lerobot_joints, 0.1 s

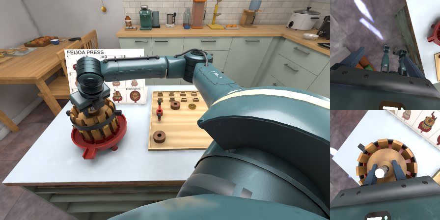R joints 83 47 -82 105 62 -77 56, 554 -193 163, 49 3 -87, 6 -100 0, 40. L joints 133 48 -109 102 -60 98 -128, 413 225 341, 0 0 -100, 0 -100 0, 110. Torso joints 375. Base. Head -50 41. Camera 84 -64 511, 49 -58 -66, -76 -65 0
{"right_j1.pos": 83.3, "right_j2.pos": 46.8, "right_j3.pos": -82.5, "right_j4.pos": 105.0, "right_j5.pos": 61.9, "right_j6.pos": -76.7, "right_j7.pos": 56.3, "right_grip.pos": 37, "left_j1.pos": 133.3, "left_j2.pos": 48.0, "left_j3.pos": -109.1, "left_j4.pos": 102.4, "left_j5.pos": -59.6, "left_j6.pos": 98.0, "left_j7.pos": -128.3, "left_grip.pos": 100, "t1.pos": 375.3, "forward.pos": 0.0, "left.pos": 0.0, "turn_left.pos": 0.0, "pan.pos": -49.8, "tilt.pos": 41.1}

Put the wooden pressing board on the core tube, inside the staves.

{"right_j1.pos": 82.6, "right_j2.pos": 46.8, "right_j3.pos": -82.7, "right_j4.pos": 105.1, "right_j5.pos": 61.2, "right_j6.pos": -76.4, "right_j7.pos": 56.6, "right_grip.pos": 28, "left_j1.pos": 133.3, "left_j2.pos": 48.0, "left_j3.pos": -109.1, "left_j4.pos": 102.4, "left_j5.pos": -59.6, "left_j6.pos": 98.0, "left_j7.pos": -128.2, "left_grip.pos": 100, "t1.pos": 375.4, "forward.pos": -0.1, "left.pos": -0.1, "turn_left.pos": 0.0, "pan.pos": -49.7, "tilt.pos": 41.1}
